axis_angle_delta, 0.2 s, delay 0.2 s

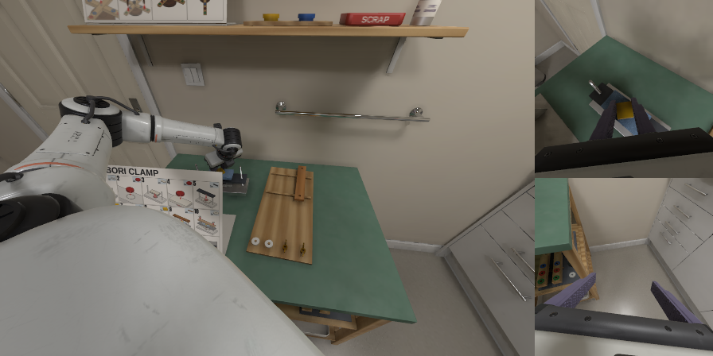R 395 -357 789, 70 12 -71, 17 -99 0, 128. L 435 615 891, 7 60 -80, 99 -12 0, 35. Base. Head 42 42. Camera 132 56 1376, 55 50 -67, 67 -74 0

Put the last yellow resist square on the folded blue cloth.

left position: 0.0 0.0 0.0; gripper: 5.0
base: 0.0 0.0 0.0
head: -0.1 0.0
